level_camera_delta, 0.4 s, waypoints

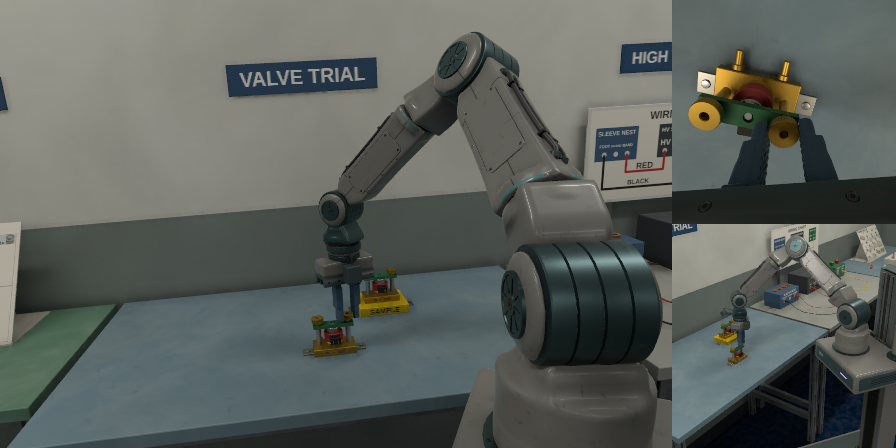R -2 408 894, 0 100 -2, 91 1 42, 24. Base. Camera 489, -1 24 97, 100 6 0

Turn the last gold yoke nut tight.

R500499501500613499476 B500500500
